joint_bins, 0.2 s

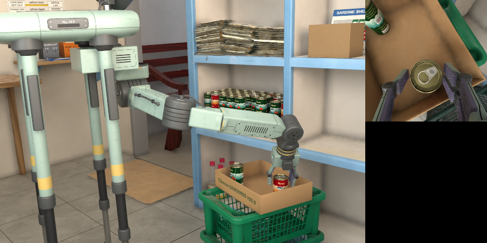R joints 91 87 -102 79 -63 73 -84, 638 -369 440, 19 40 -90, 90 -43 0, 66. Torso joints 342. Base. Camera -229 -1435 984, 41 88 -23, 90 -43 -5

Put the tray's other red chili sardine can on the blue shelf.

128 126 127 128 126 125 127 91 128 128 128 128
